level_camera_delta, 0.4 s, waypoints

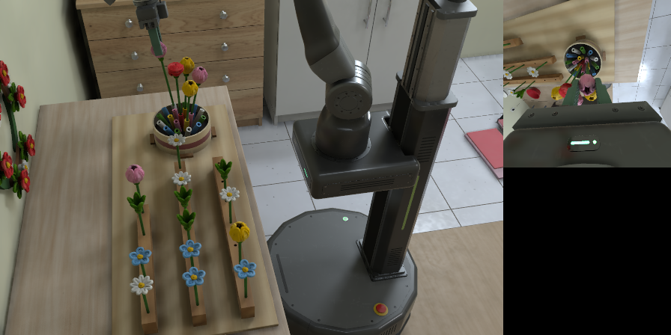R -243 766 1245, 16 97 -18, -8 19 98, 29. Base. Camera 1030, 0 69 72, 100 0 0

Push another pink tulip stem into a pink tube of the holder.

R502504499500500500497
